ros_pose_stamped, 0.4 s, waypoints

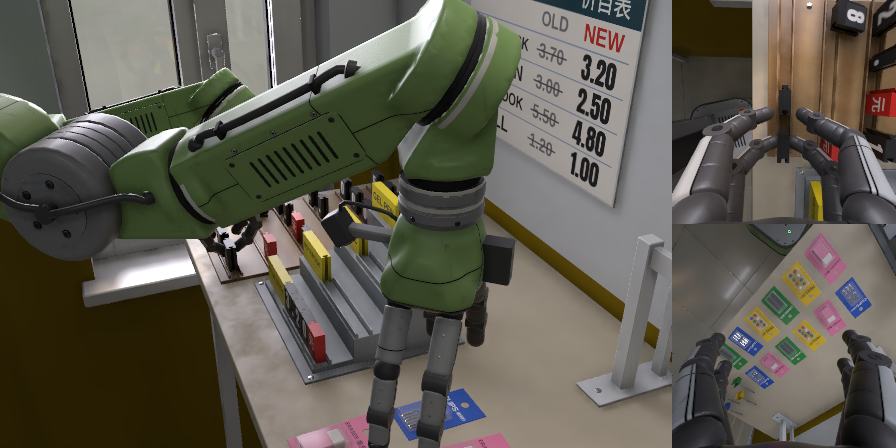R 337 -491 1051, 0 0 -100, 83 56 0, 126, tips 18 -74 147, 18 74 147, -18 74 147, -18 -74 147. L 422 100 891, 7 29 -96, 97 -23 0, 24, tips 19 20 147, 18 -20 147, -18 -12 146, -18 12 146. Base. Camera 30 -833 1429, 48 75 -46, 84 -55 -2
right_pose: {position: {x: 0.3368, y: -0.4909, z: 1.0513}, orientation: {x: -0.470, y: -0.883, z: 0.000, w: 0.001}}
right_gripper: {position: 0.1261}
right_thumb: {thumb_x: 0.0184, thumb_y: -0.0738, thumb_z: 0.1467}
right_index: {index_x: 0.0184, index_y: 0.0737, index_z: 0.1467}
right_middle: {middle_x: -0.0184, middle_y: 0.0737, middle_z: 0.1467}
right_ring: {ring_x: -0.0184, ring_y: -0.0737, ring_z: 0.1467}
left_pose: {position: {x: 0.4224, y: 0.1003, z: 0.8906}, orientation: {x: -0.774, y: -0.615, z: -0.117, w: 0.092}}
left_gripper: {position: 0.0242}
left_thumb: {thumb_x: 0.0186, thumb_y: 0.0202, thumb_z: 0.1470}
left_index: {index_x: 0.0184, index_y: -0.0200, index_z: 0.1466}
left_middle: {middle_x: -0.0184, middle_y: -0.0125, middle_z: 0.1458}
left_ring: {ring_x: -0.0184, ring_y: 0.0123, ring_z: 0.1458}
base: {forward: 0.0000, left: 0.0000, turn_left: 0.000}

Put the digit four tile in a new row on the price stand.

right_pose: {position: {x: 0.3368, y: -0.4907, z: 1.0515}, orientation: {x: -0.470, y: -0.883, z: 0.000, w: 0.001}}
right_middle: {middle_x: -0.0184, middle_y: 0.0736, middle_z: 0.1467}
left_pose: {position: {x: 0.4293, y: 0.0813, z: 0.9431}, orientation: {x: -0.774, y: -0.616, z: -0.117, w: 0.092}}
left_gripper: {position: 0.0245}
left_thumb: {thumb_x: 0.0186, thumb_y: 0.0206, thumb_z: 0.1472}
left_index: {index_x: 0.0184, index_y: -0.0201, index_z: 0.1466}
left_middle: {middle_x: -0.0184, middle_y: 0.0033, middle_z: 0.1387}
left_ring: {ring_x: -0.0184, ring_y: -0.0033, ring_z: 0.1388}
base: {forward: 0.0001, left: -0.0001, turn_left: 0.000}
